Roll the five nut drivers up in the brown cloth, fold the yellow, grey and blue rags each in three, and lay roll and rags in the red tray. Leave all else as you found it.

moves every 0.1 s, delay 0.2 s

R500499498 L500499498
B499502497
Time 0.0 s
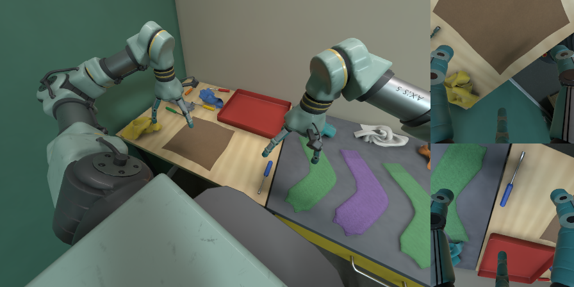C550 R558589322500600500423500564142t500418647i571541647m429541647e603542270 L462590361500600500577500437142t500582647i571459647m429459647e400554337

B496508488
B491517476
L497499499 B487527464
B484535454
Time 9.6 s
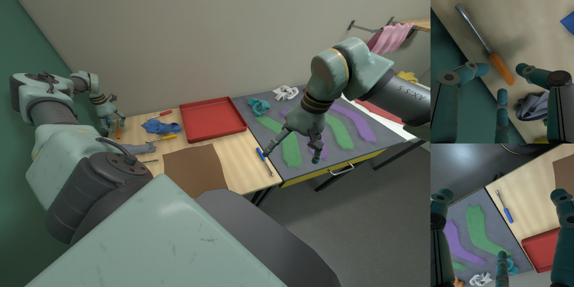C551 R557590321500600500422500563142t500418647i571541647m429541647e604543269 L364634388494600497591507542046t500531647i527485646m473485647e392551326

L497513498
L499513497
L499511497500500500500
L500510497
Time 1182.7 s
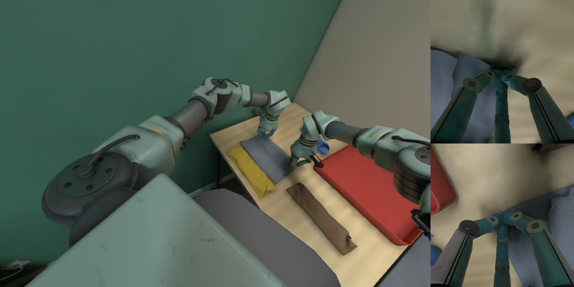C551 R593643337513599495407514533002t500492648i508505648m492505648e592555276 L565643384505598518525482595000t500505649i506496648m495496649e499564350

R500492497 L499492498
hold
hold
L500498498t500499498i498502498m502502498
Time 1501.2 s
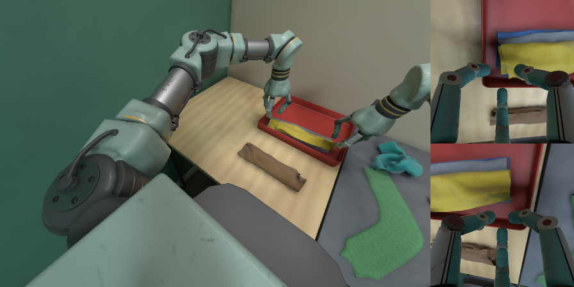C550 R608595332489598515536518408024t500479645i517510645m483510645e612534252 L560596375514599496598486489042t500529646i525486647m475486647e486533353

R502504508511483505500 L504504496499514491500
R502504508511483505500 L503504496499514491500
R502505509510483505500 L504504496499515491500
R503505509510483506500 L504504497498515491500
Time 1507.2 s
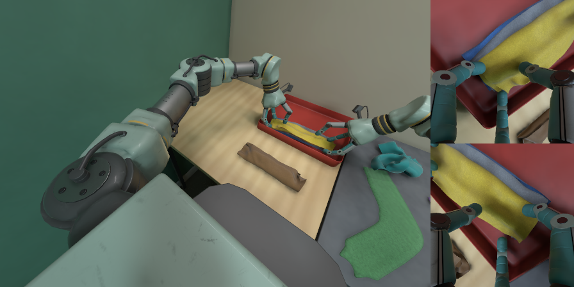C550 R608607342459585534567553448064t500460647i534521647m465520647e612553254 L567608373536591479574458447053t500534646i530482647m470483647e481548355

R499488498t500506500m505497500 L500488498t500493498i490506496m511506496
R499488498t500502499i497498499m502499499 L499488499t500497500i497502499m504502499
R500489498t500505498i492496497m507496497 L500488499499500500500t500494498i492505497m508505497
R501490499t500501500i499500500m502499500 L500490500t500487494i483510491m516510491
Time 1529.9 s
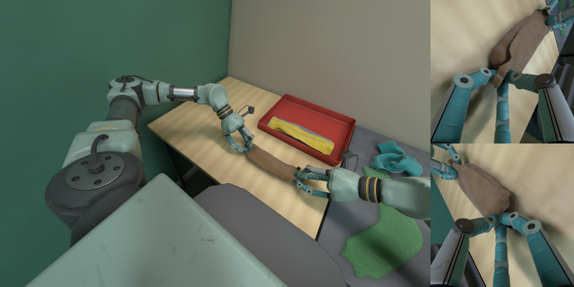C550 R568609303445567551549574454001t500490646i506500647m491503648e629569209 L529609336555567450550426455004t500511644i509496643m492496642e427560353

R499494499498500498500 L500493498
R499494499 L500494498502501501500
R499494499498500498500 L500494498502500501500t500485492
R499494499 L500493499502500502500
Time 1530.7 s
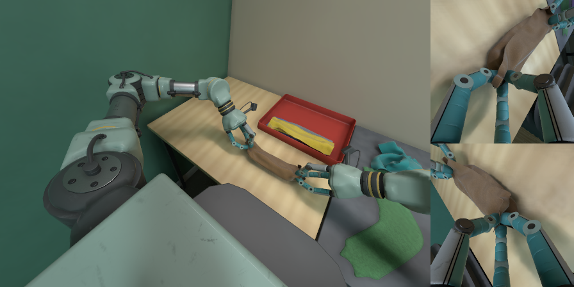C550 R568606303449571548552571452001t500490646i506500647m491503648e629566211 L529605336552571453553429453004t500511644i509496643m492496643e428557353

Lm519510487
hold
L500498499
hold
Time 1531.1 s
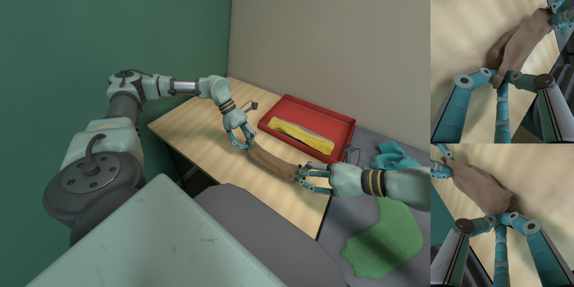C550 R568605303449572548552570451001t500490646i506500647m491503648e630565212 L529605336552572453554430452004t500511644i509496643m492496643e429557354

hold
hold
hold
hold
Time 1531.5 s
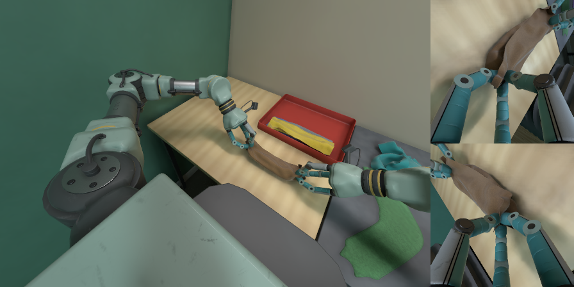C550 R568605303449572548552570451001t500490646i506500647m491503648e629565212 L529604336552572453553430452004t500511644i509496643m492496643e429557354

hold
hold
hold
hold
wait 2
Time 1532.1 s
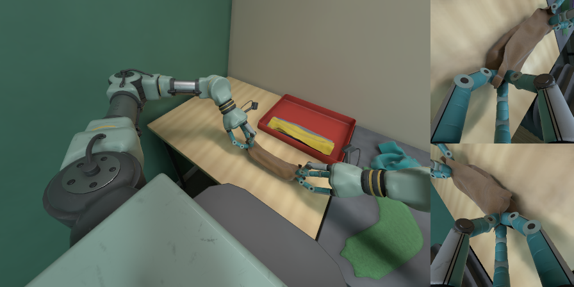C550 R568605303449572548552570451001t500490646i506500647m491503648e630565212 L529604336552572453553430452004t500511644i509496643m492496643e429557354

hold
hold
hold
hold
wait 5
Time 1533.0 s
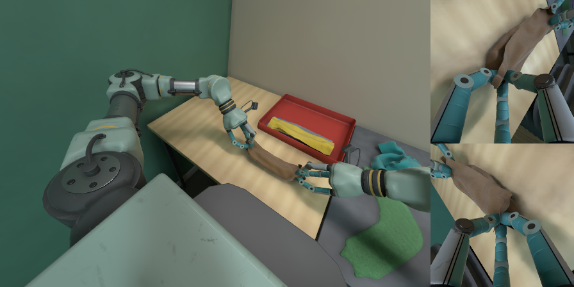C550 R568605303449572548552570451001t500490646i506500647m491503648e630565212 L529604336552572453553430452004t500511644i509496643m492496643e429557354

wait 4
R500497499 L500497499
R500496499 L500496499
R500495499 L500495499
R499495499 L500495498
R499495499 L500495498
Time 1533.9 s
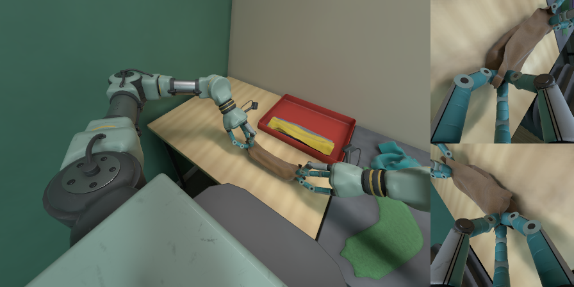C550 R568604303449572548552570451001t500490646i506500647m491503648e630564212 L529604336552572453554430452004t500511644i509496643m492496643e429557354

R499495499 L499495499
R500495499 L499495499
R500495499 L499495499
R500495499 L500495499
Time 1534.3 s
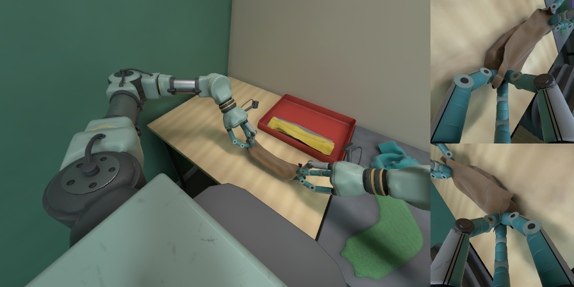C550 R568603303449572548552570451001t500490646i506500647m491503648e630564212 L529603336552572453553430452004t500511644i509496643m492496643e429556354

R500496499 L500495499
hold
hold
hold
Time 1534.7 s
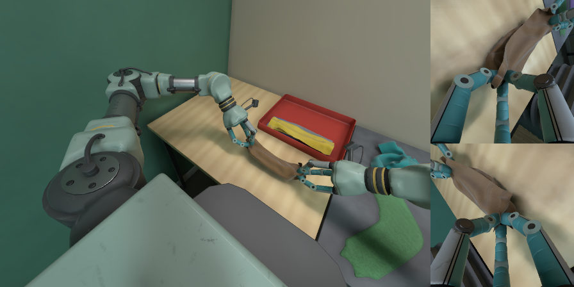C550 R568602303449572548552570451001t500490646i506500647m491503648e630563213 L529602336552572453553430452004t500511644i509496643m492496643e429556354

hold
hold
hold
hold
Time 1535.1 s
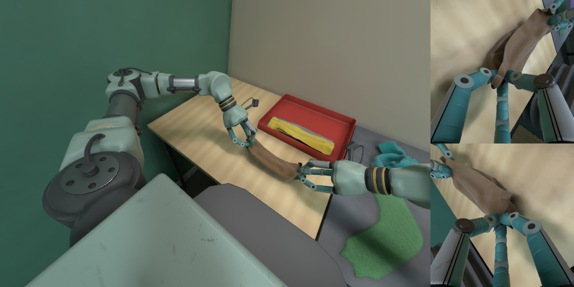C550 R568602303449572548552570451001t500490646i506500647m491503648e630563213 L529601336552572453553430452004t500511644i509496643m492496643e429556354

hold
hold
hold
hold
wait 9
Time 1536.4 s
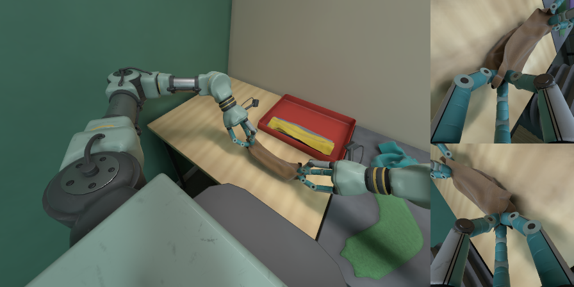C550 R568602303449572548552570451001t500490646i506500647m491503648e630563213 L529601336552572453553430452004t500511644i509496643m492496643e429556354

hold
hold
hold
hold
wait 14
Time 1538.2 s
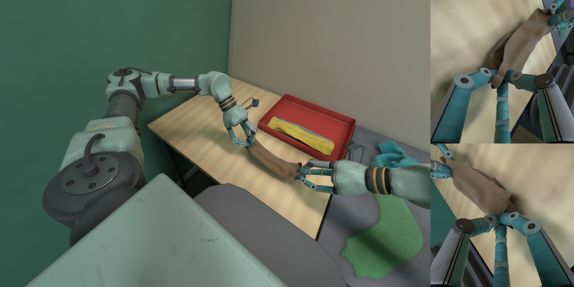C550 R568602303449572548552570451001t500490646i506500647m491503648e630563213 L529601336552572453553430452004t500511644i509496643m492496643e429556354

hold
hold
hold
hold
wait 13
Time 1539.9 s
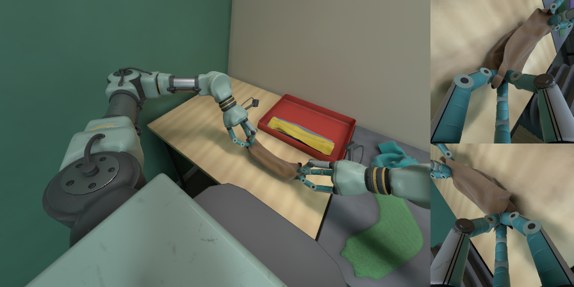C550 R568602303449572548552570451001t500490646i506500647m492503648e630563213 L529601336552572453553430452004t500511644i509496643m492496643e429556354

hold
hold
hold
hold
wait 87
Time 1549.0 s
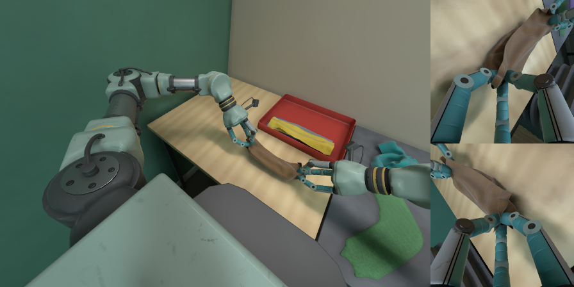C550 R568602303449572548552570451001t500490646i507500647m492503648e630563213 L529601336552572453553430452004t500511644i509496643m492496643e429556354

hold
hold
hold
hold
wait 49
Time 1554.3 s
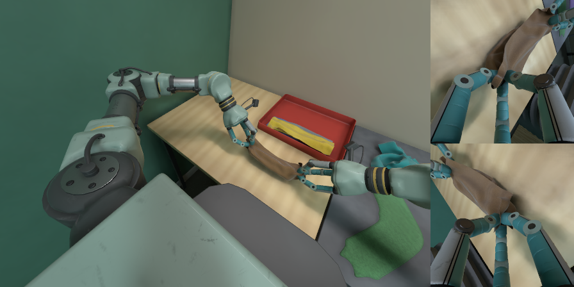C550 R568602303449572548552570451001t500490646i506501647m492503648e630563213 L529601336552572453553430452004t500511644i509496643m492496643e429556354

hold
hold
hold
hold
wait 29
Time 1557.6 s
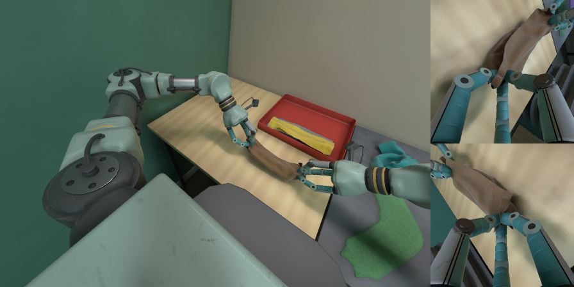C550 R568602303449572548552570451001t500490646i506501647m491503648e630563213 L529601336552572453553430452004t500511644i509496643m492496643e429556354

hold
hold
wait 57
R500496499 L500497499
R500495499 L500495499
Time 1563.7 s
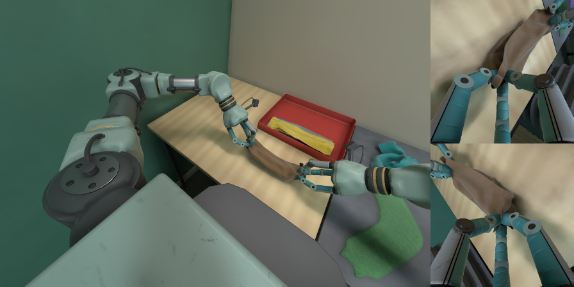C550 R568602303449572548552570451000t500491646i506501647m491503648e630563213 L529601336552572453553430452004t500511644i509496643m492496643e429556354

R500493499 L500493499
R499493498 L499493499
R499493498 L499493499
R500493498 L499493499
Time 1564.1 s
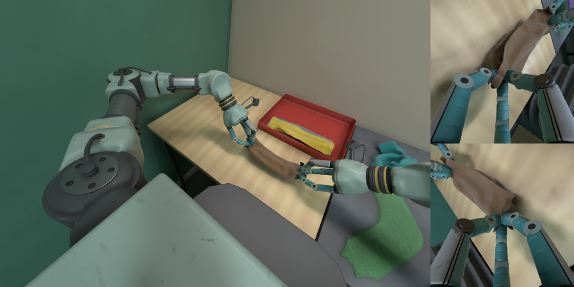C550 R568601303449572548552570451000t500491646i506501647m491503648e630563213 L529600336552572453554430452004t500511644i509496643m492496643e429555354

R500494499 L500493498
R500493499 L500493498
R500494499 L500493499
R500493499 L500493499
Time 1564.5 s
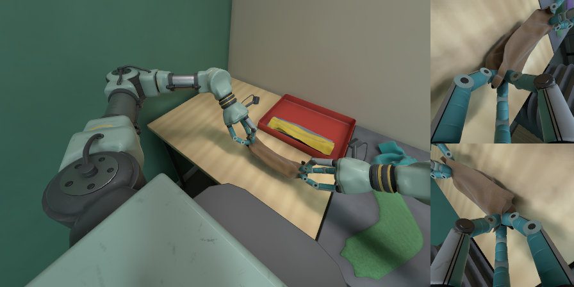C550 R568599303449572548552570451000t500491646i506501647m491503648e630561213 L529598336552572453554430452004t500511644i509496643m492496643e429555354

R500493499 L500493499
R500493499 L500493499
R499494498 L499494499
R499495498 L499494499
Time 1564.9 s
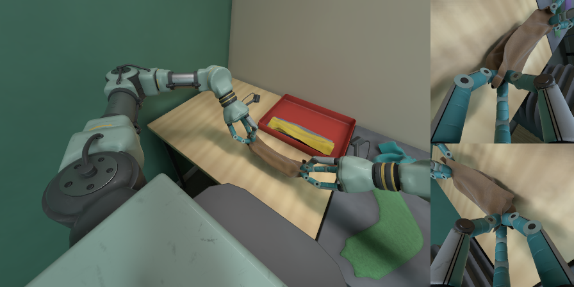C550 R568597303449572548552570451000t500491646i506501647m491503648e630560213 L529596336552572453554430452004t500511644i509496643m492496643e429554354

hold
R500497499
hold
hold
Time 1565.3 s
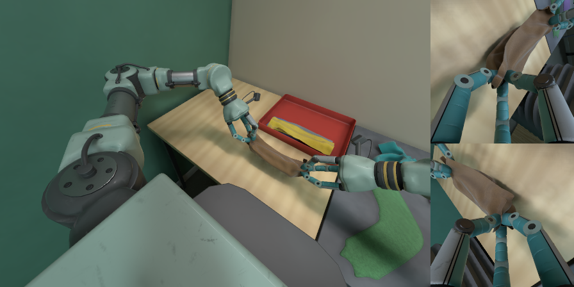C550 R568595303449572548552570451000t500491646i506501647m491503648e630560213 L529595336552572453553430452004t500511644i509496643m492496643e429553354

hold
hold
hold
hold
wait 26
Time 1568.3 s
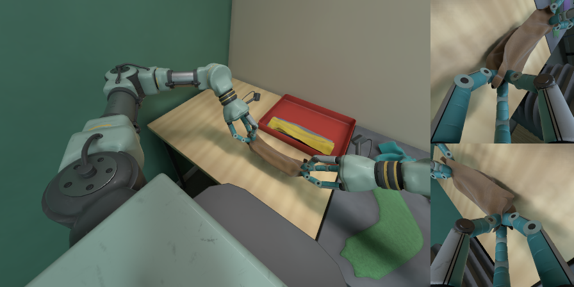C550 R568595303449572548552570451000t500491646i506501647m491504648e630560213 L529595336552572453553430452004t500511644i509496643m492496643e429553354

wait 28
Rm530484476
hold
hold
hold
hold
hold
hold
hold
hold
hold
hold
hold
R500497499 L500497499
R500495499 L500495499
R500493499 L501492499
R501492499 L501491500
R501491500 L501491500
R501490500 L500491500
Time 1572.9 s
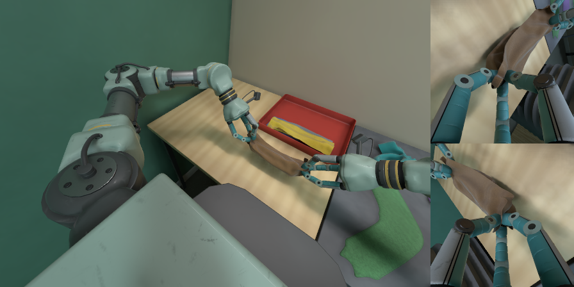C550 R568594303449572548552570451000t500491646i506501647m491504648e630559213 L529594336552572453553430452004t500511644i509496643m492496643e429553354

R500490500 L500491500
R501490500 L501490500
R501491501 L501490500501500500500
R502491501 L502491501
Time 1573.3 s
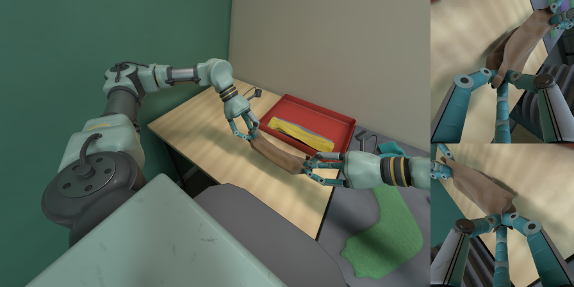C550 R568592304449572548552570451000t500491646i506501647m491504648e630558214 L529591336552572453553430452004t500511644i509496643m492496643e429552354

R502491501500500499500 L502492502
R503492502 L504492503
R504493503 L505493503501500499500
R505494505501500499500 L505494504
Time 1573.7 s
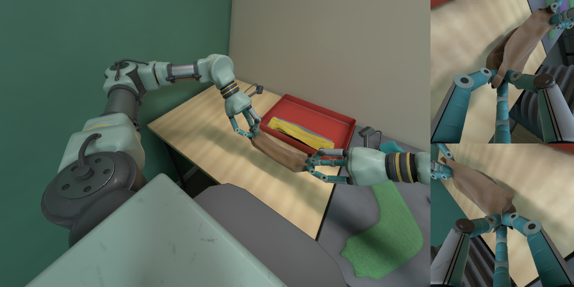C550 R569589304449572548552570451000t500491646i506501647m491504648e630556214 L530589337551572454554431452004t500511644i509496643m492496643e430551354

R507495506501500498500 L506495505502500499500
R507496507 L507496507502500500500
R508498507501500498500 L509497507503500500500
R509498508501500498500 L509498508
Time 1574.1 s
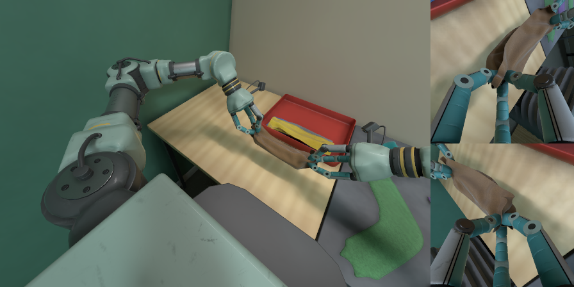C550 R571587306450572548553569451000t500491646i506501647m491504648e630555215 L532587339552572454553431451004t500511644i509496643m492496643e432550355

R510498508501500497500 L510498509503500499500
R511498509501500497500 L510498509
R511498510502500497500 L511498510503500498500
R512498511502501497500 L511498511503500499500
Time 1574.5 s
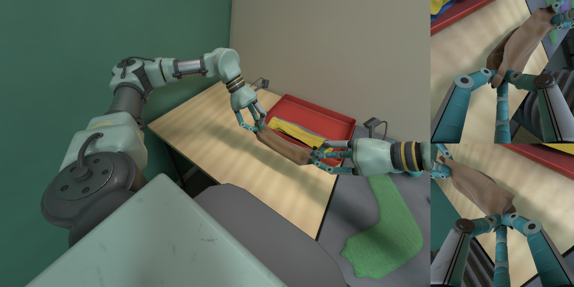C550 R574587310452573549555568452000t500491646i506501647m491504648e630554217 L535587342552573456553432449004t500511644i509496643m492496643e435550356

R512498512 L512498512503499499500e513496503
R512498512501500497500 L512498511503499499500
R511498511501500497500 L512498511503500498500
R511499511502500497500 L512498511504500499500
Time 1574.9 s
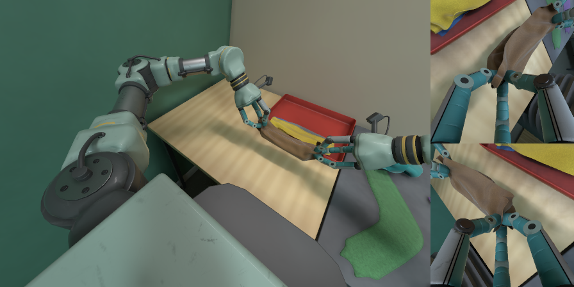C550 R578587314455574550557567453000t500491646i506501647m491504648e629553219 L540587347553574459552433447004t500511644i509496643m492496643e439549357

R512499511502500497500 L512498511504500499500
R512498511502500497500 L513498511t500484491
R512498511501500497500 L512498511503500499500
R512498511501501497500 L512498512503500499500
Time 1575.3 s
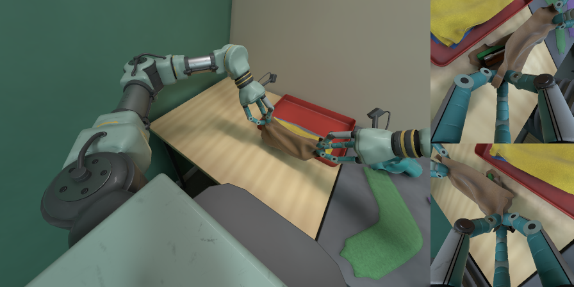C550 R583587319457574551559566454000t500491646i506501647m491504648e629553222 L544587351554575462551435444004t500511644i509496643m492496643e443548357

R512498512501501497500 L512498511504500498500
R512498511502500497500 L512499511
R512498511502500497500 L512498511503499499500
R512498511502500497500 L512498512503499499500
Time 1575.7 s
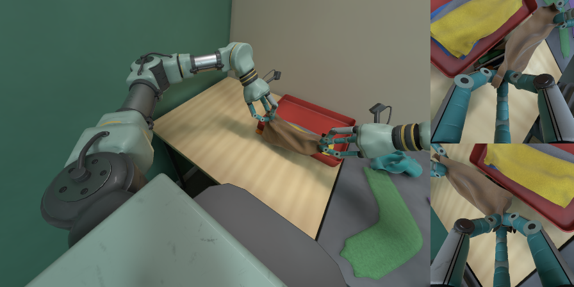C550 R587587323460575552562564454000t500491646i506501647m491504648e628552224 L549587356555575464550436442004t500511644i509496643m492496643e448548358

R512498512502501497500 L512498511504499499500
R512498512502500497500 L512498511504500499500
R512498512501500497500 L512498511503500499500
R512498511501500497500 L512498511503500499500
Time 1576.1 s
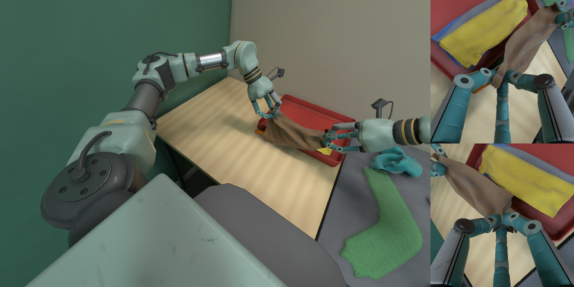C550 R592587328463576554564563456000t500491646i506501647m491503648e627551227 L553587360557576467550437440004t500511644i509496643m492496643e453548358

R512498511501501497500 L512498511503500499500
R512499511502501496500 L512498512504499499500
R512498511502501496500 L512498512504499499500
R512499511 L512499511504499499500
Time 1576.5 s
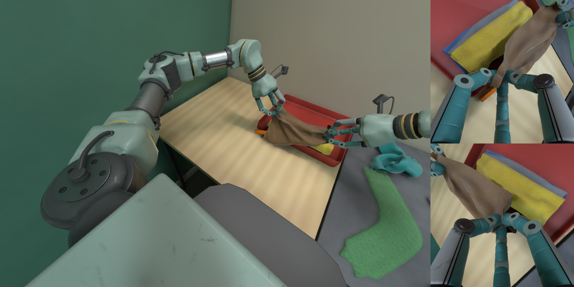C550 R596587332465576555566561457000t500491646i506501647m491503648e626550230 L558587365557576470549439438004t500511644i509496643m492496643e457548358

R511498512501501497500 L512499511503500498500
R511499512502500497500 L512499511503500498500
R511499512502500496500 L512499511503499499500
R512499511502501497500 L512498511504499499500
